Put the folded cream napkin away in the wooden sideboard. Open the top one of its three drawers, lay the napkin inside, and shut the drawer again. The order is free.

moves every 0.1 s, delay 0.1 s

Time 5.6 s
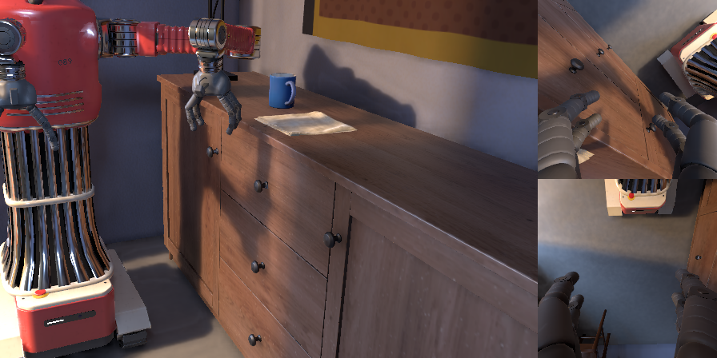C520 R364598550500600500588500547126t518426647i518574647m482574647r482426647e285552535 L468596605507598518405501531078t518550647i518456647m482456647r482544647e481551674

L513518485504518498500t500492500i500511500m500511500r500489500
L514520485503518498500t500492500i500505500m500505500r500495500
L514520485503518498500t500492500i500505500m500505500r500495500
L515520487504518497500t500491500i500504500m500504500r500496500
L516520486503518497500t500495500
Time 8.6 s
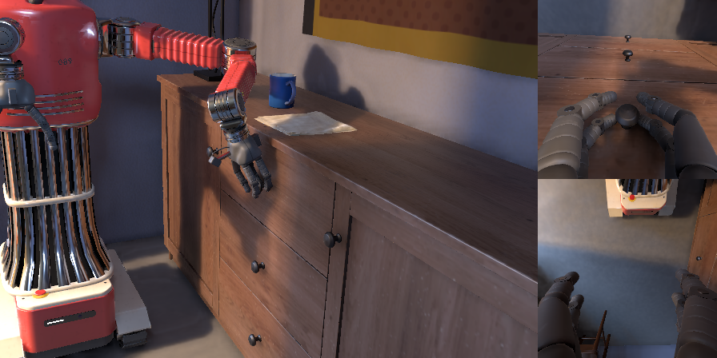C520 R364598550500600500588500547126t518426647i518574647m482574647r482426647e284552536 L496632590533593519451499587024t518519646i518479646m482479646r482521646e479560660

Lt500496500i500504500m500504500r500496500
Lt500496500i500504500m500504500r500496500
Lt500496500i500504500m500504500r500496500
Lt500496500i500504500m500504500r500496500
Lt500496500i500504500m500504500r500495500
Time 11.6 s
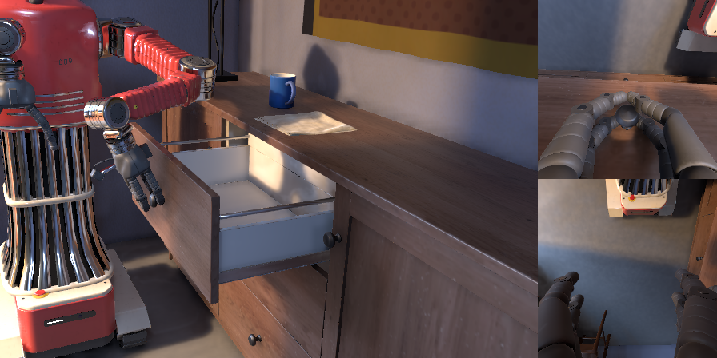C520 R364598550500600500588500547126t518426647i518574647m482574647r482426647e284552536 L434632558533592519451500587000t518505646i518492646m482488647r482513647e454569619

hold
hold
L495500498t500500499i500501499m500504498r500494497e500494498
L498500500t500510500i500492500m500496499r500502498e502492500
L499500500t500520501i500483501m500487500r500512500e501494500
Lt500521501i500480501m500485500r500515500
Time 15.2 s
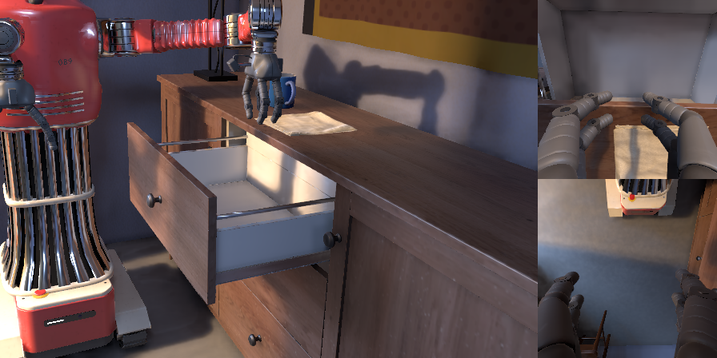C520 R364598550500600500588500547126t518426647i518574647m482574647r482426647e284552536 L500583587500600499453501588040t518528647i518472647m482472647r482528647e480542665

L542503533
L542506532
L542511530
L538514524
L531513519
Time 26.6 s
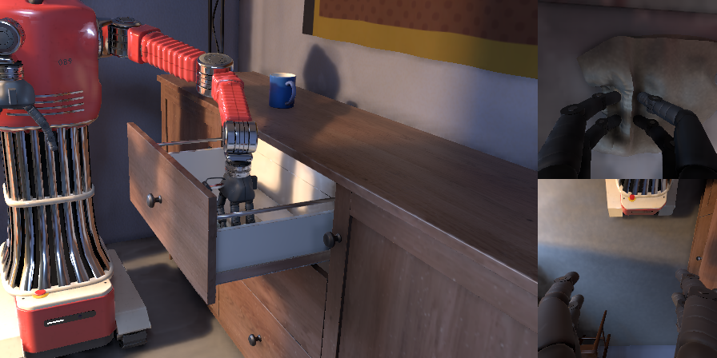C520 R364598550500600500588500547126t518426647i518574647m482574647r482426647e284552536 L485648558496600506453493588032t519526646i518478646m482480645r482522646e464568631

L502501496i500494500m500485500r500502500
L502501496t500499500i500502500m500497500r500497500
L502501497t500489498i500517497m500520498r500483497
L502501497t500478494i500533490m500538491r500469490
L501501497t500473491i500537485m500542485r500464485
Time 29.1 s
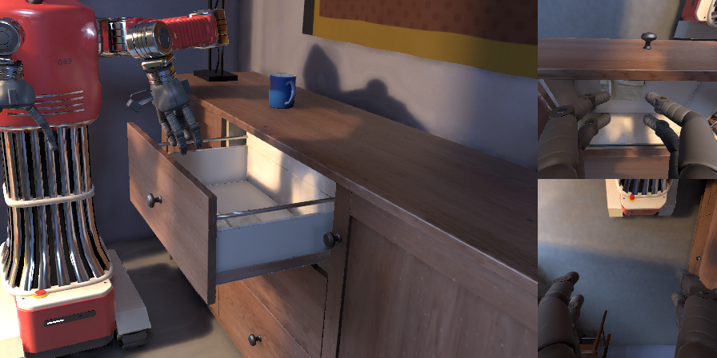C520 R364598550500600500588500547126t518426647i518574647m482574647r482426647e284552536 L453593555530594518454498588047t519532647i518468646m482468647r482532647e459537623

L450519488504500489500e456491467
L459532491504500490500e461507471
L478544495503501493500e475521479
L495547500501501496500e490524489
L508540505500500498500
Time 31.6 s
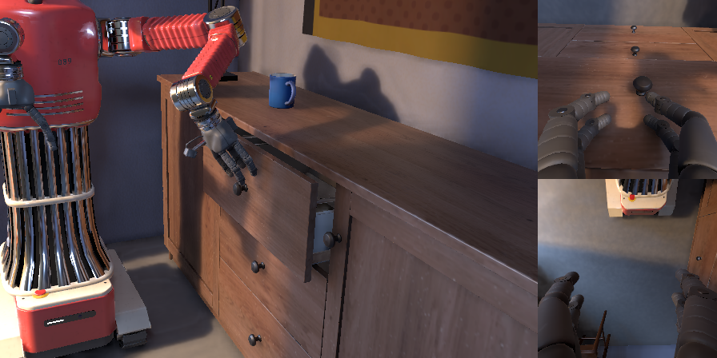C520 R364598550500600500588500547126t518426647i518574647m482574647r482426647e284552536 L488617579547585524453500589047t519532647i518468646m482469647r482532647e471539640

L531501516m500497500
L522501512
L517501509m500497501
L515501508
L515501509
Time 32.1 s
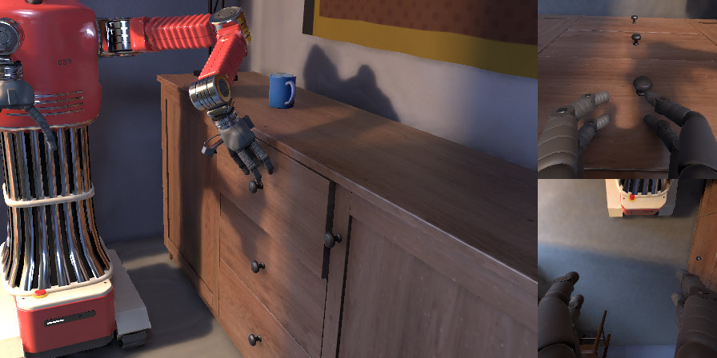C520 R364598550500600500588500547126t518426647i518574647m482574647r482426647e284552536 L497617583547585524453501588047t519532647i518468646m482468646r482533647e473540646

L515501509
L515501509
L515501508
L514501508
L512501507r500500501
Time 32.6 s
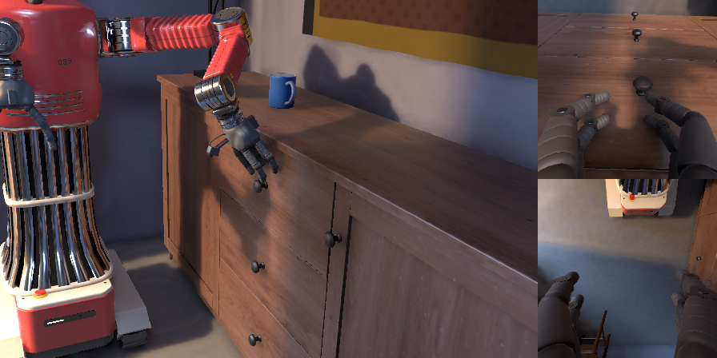C520 R364598550500600500588500547126t518426647i518574647m482574647r482426647e284552536 L499617585547585524453501589047t519532647i518468646m482468647r482532647e474540648

L509501506
L502499502
L493496497m500499500e497495495
L480492490e493492487
L467489484m500501500e490491482
L464489483r500500499
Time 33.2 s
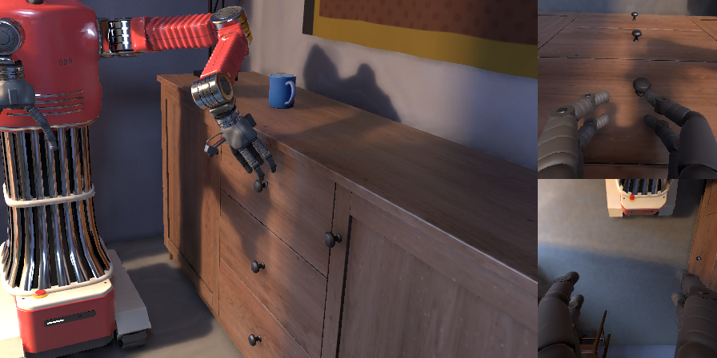C520 R364598550500600500588500547126t518426647i518574647m482574647r482426647e284552536 L496616583548584525454501589047t519532647i518468646m482466647r482532648e473538646

L466490484m500501500
L471491486r500500499
L477493489
L487497494
hold
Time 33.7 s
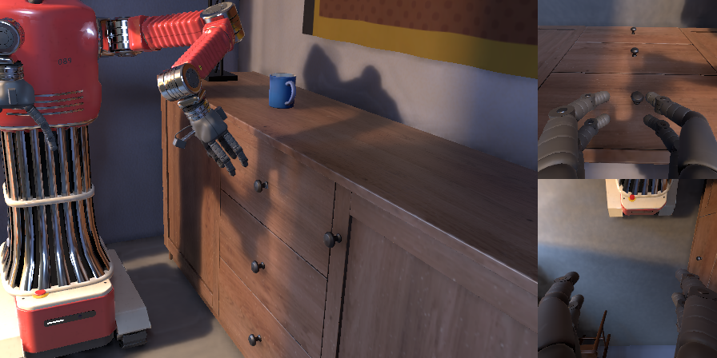C520 R364598550500600500588500547126t518426647i518574647m482574647r482426647e284552536 L480610575549584524454500589047t519532647i518468646m482467647r482532647e468536637

hold
L500500501
hold
hold
hold
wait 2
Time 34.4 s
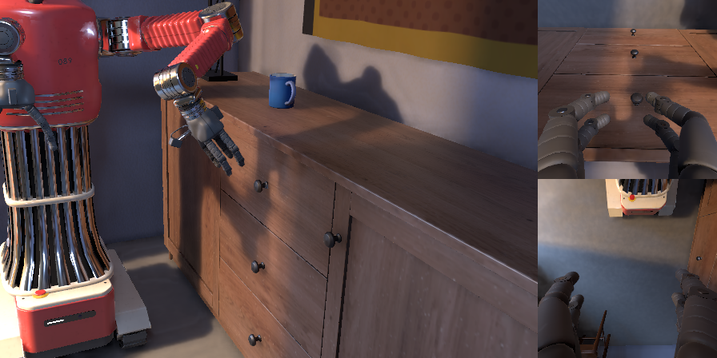C520 R364598550500600500588500547126t518426647i518574647m482574647r482426647e284552536 L479610574548584525454500589047t519532647i518468646m482467647r482532647e468536636

hold
hold
hold
hold
hold
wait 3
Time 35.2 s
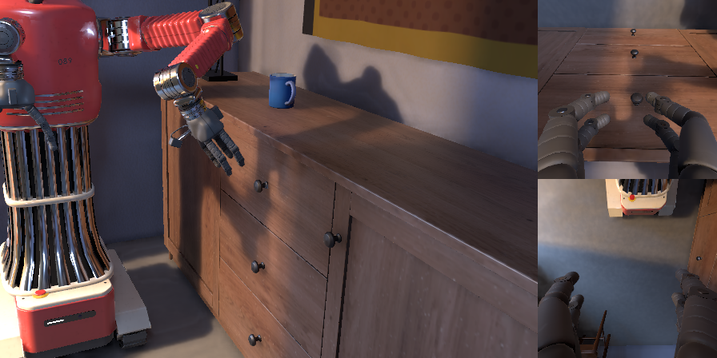C520 R364598550500600500588500547126t518426647i518574647m482574647r482426647e284552536 L479610574548584525454500589047t519532647i518468646m482467647r482532647e468536636

done
